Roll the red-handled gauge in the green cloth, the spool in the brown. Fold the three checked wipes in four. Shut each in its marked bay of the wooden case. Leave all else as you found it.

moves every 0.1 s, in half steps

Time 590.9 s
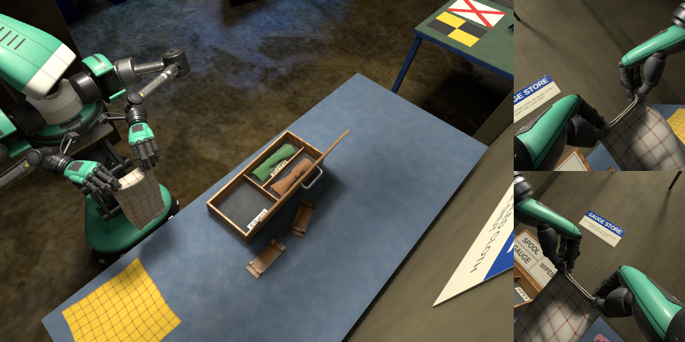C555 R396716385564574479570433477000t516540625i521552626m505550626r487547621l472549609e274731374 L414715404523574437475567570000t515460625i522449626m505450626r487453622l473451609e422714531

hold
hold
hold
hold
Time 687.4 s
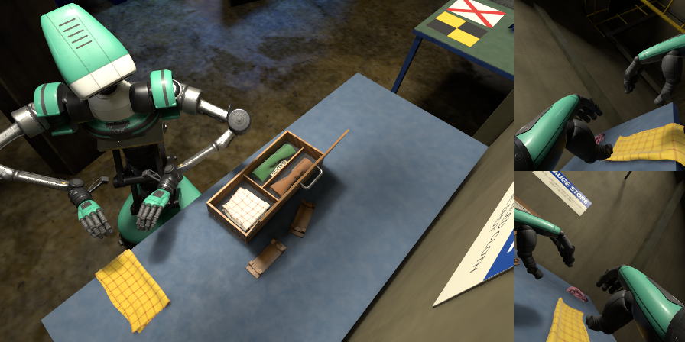C555 R371775375554557438538418457055t515512624i521582626m504582625r487582621l472584609e258734421 L404776382479558421515582556055t515488624i521418625m504418626r488417622l473416610e484742479

B495446542
B495443544
B495440545
B495438547
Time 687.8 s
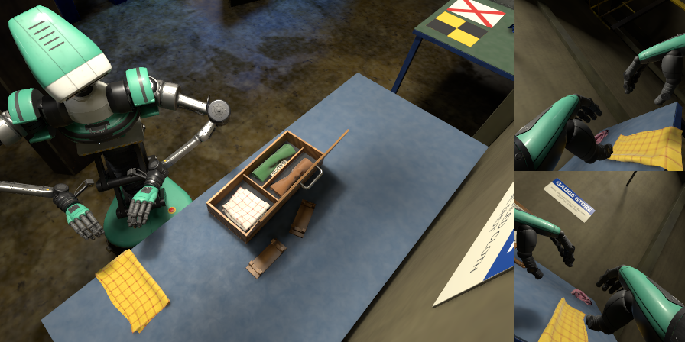C555 R364775374561557445543418462055t515512624i521582626m504582625r487582621l472584609e246734406 L395775385489558419508582557055t515488624i521418625m504418626r488417622l473416610e463742491

L499500498 B494437548
B495437548
B495437548
B495438548
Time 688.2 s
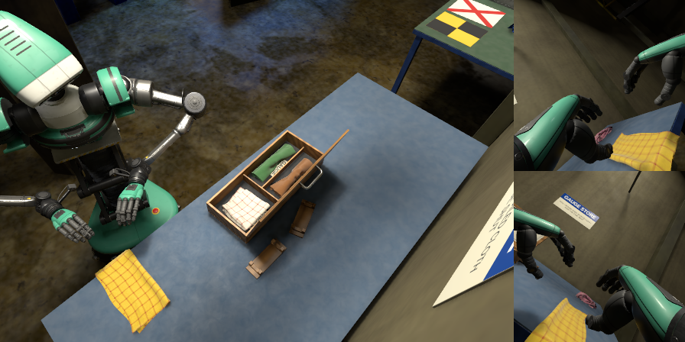C555 R355775371568557454548418468055t515512624i521582626m504582625r487582621l472584609e234734387 L384775386500558418500582558055t515488624i521418625m504418626r488417622l473416610e437742501

B495440546
B495442544
B495445542
B495448540
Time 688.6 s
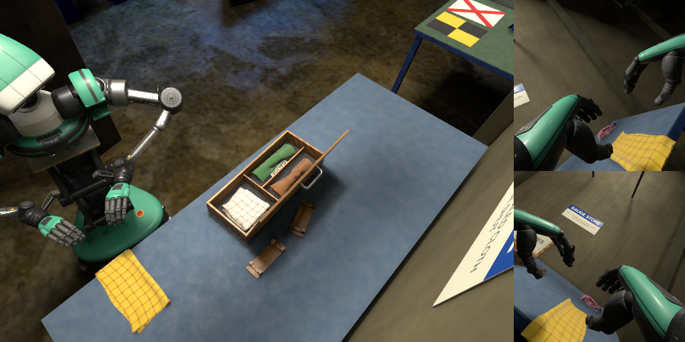C555 R348776367573557463551418475055t515512624i521582626m504582625r487582621l472584609e226734368 L375775386510558419493582557055t515488624i521418625m504418626r488417622l473416610e413742507

B495452537
B496457533
B496462529
B497467525
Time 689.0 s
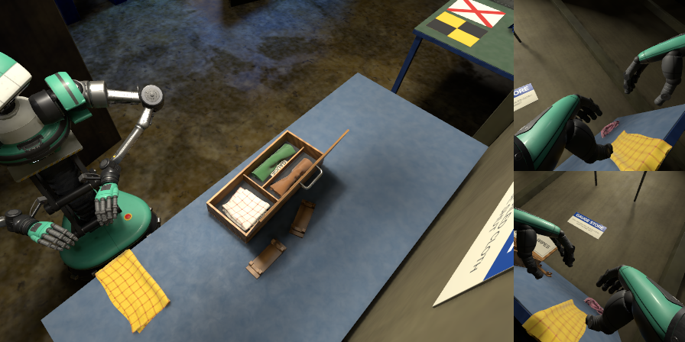C555 R342775364577557471553418480055t515512624i521582626m504582625r487582621l472584609e221734353 L367775386518558420487582556055t515488624i521418625m504418626r488417622l473416610e394742510

B497473521
B498480516
B498486511
B499492506
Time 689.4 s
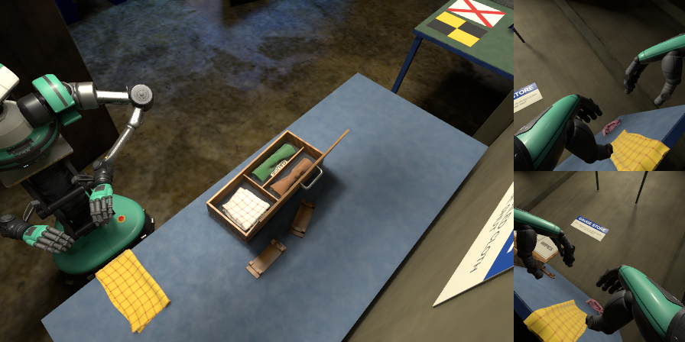C555 R340776362578557474554418482055t515512624i521582626m504582625r487582621l472584609e220734345 L364775385522558421485582556055t515488624i521418625m504418626r488417622l473416610e384742510

hold
hold
hold
R501506502 L500506500
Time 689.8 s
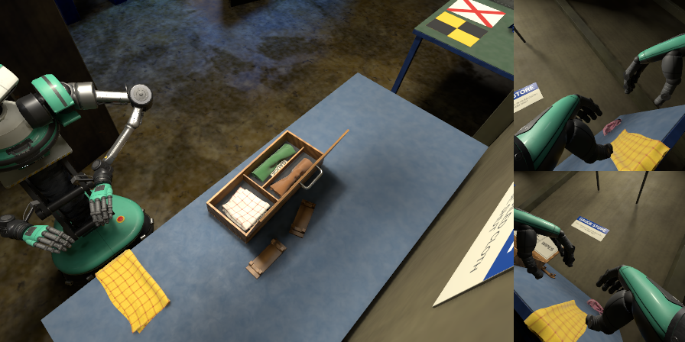C555 R340776362578557475555418483055t515512624i521582626m504582625r487582621l472584609e220734344 L364776385522558421484582555055t515488624i521418625m504418626r488417622l473416610e383742510

R501514502499500498500 L497514500497500500500
R507530502499500496500 L499528498496498498500
R511544504498500494500 L500542497493498498500
R517560505498500491500 L503556495493498498500
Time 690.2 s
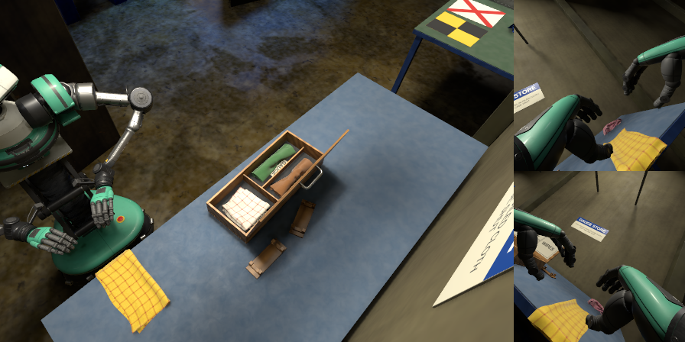C555 R341781363579555474552417483055t515512624i521582626m504582625r487582621l472584609e223738344 L364781385524555420485583553055t515488624i521418625m504418626r488417622l473416610e383746508

R518570503497502490500e552542501 L504568492490498498500
R523578500497502490500e561546505 L506576488487496497500e493544459
R526580497496500488500e560552511 L507580484486496496500e489548452
R525582493497500487500e557558516 L509580480486496496500e485550450
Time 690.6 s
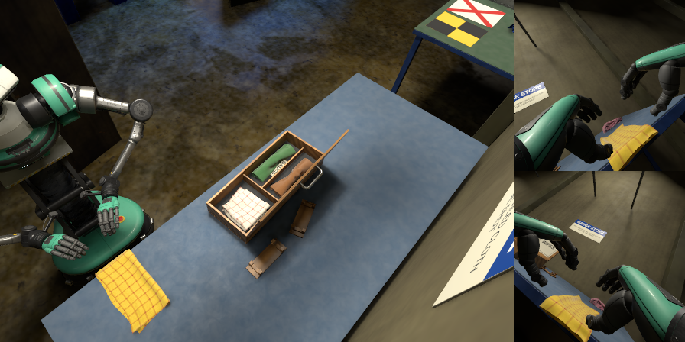C555 R346796363583548472546412485055t515512624i521582626m504582625r487582621l472584609e234747345 L365795382527548416485588546055t515488624i521418625m504418626r488417622l473416610e381755501

R525576490497502487500e553556521 L511576478487496497500e481550451
R524568488497502490500e549548522 L512568477490496498500e479544452
R524556486 L515560475493496498500
R523544481497500497500 L518548475
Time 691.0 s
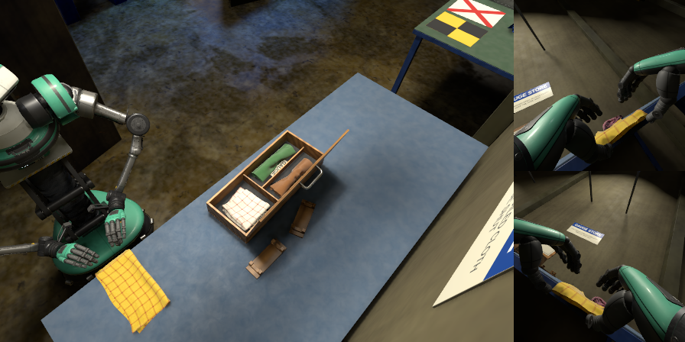C555 R351811360586541471539409487055t515512624i521582626m504582625r487582621l472584609e244757350 L368810377529541414486591539055t515488624i521418625m504418626r488417622l473416610e377764491

R521532478 L521536478
R515522483 L517522483
R508512488 L511512491
R503504495 L505504496500500500500
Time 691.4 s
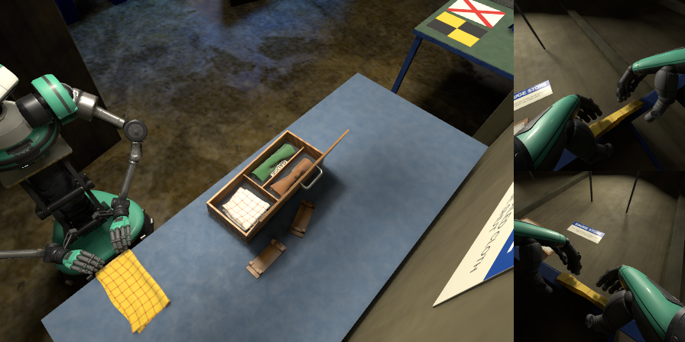C555 R355816357587540471538408487055t515512624i521582626m504582625r487582621l472584609e248760352 L372815374530541414486591538055t515488624i521418625m504418626r488417622l473416610e375767487

hold
R500500500
hold
L500500500
R502498499 L502498499
R503496495 L503498495
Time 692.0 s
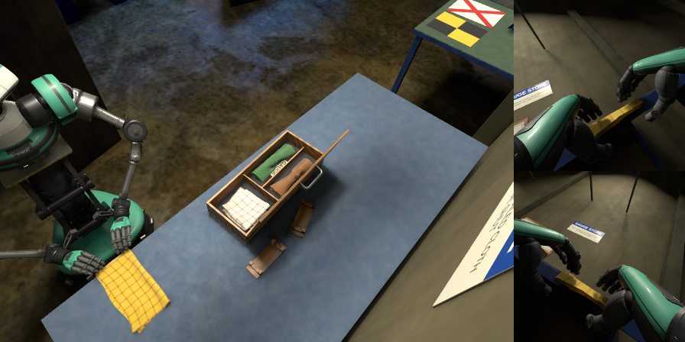C555 R355816356587541471538409487055t515512624i521582626m504582625r487582621l472584609e248760352 L372816374530541414486591538055t515488624i521418625m504418626r488417622l473416610e375767487

R510494490 L510494490
R514492486 L513490484
R516490485 L515488483
R513488484 L514486486
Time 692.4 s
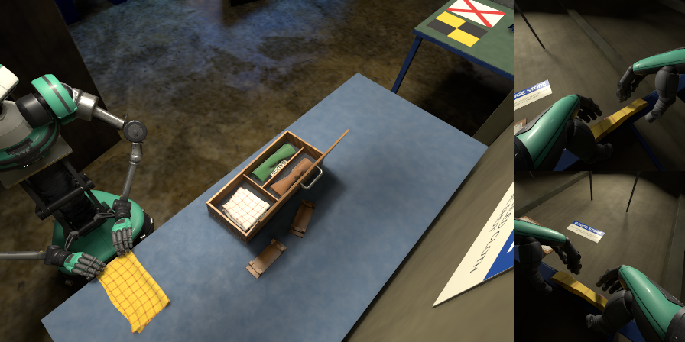C555 R357815353587541471538409487055t515512624i521582626m504582625r487582621l472584609e249760352 L375814371530541414486591538055t515488624i521418625m504418626r488417622l473416610e375766485

R510490490 L510488490
R505494493 L506492495
R503498497
L502498499
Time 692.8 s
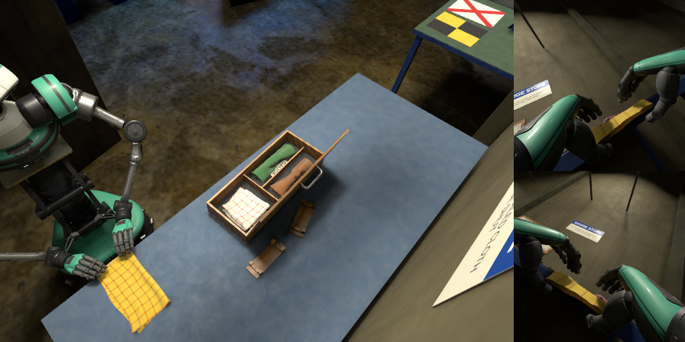C555 R359813352587540471538409487055t515512624i521582626m504582625r487582621l472584609e250759352 L376813369530541414486591538055t515488624i521418625m504418626r488417622l473416610e376766485

hold
hold
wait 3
R503500500 L499500498
L500500497
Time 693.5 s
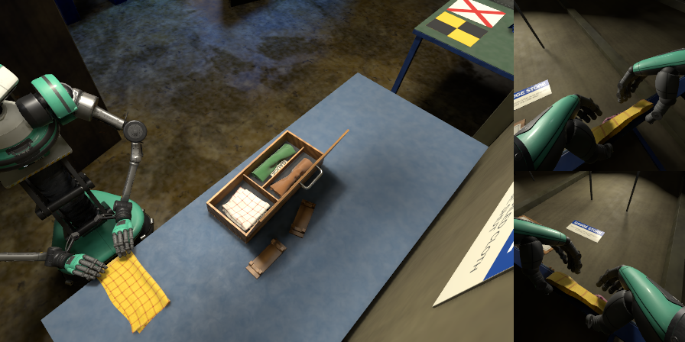C555 R359813352587540471538409487055t515512624i521582626m504582625r487582621l472584609e250759352 L376813369530541414486591538055t515488624i521418625m504418626r488417622l473416610e376766485

R503498500
R502498499
R502496499 L500496500
R502496499 L502494499
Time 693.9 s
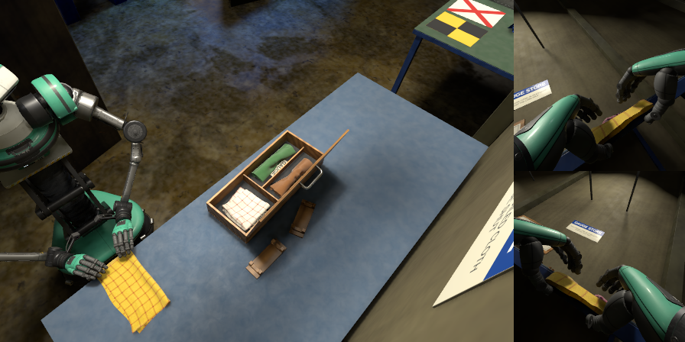C555 R360813352587540471538409487055t515512624i521582626m504582625r487582621l472584609e250759352 L376812369530541414486591538055t515488624i521418625m504418626r488417622l473416610e376766484

R503494500 L502494499
R503492500 L500492497
R502490499 L499490498
R502490499 L500490500
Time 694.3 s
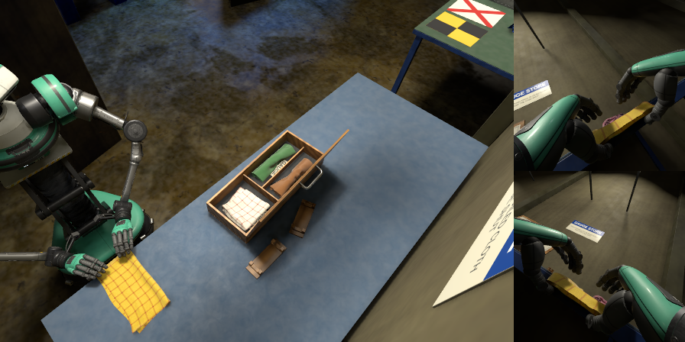C555 R360812351587541471539409487055t515512624i521582626m504582625r487582621l472584609e250759351 L376811368530541414486591538055t515488624i521418625m504418626r488417622l473416610e376765485

R502490499 L500490500
R503488500 L500490497
R502490499 L500490497
R502492499 L502492499
